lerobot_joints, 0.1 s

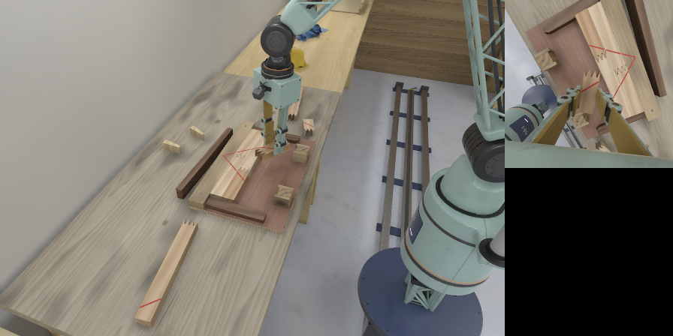R joints -8 21 117 2 42 -49, 646 93 117, 0 2 -100, 83 -56 -1, 38. Torso joints 10. Base. Camera 412 946 786, 25 -71 -66, -94 -34 0
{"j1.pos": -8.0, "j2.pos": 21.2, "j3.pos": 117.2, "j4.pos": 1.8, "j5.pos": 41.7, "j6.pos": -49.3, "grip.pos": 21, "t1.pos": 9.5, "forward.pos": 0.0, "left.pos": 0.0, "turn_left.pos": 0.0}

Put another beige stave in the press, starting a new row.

{"j1.pos": -4.1, "j2.pos": 21.3, "j3.pos": 117.2, "j4.pos": 0.2, "j5.pos": 41.5, "j6.pos": -68.2, "grip.pos": 1, "t1.pos": 9.5, "forward.pos": 0.1, "left.pos": -0.1, "turn_left.pos": 0.0}
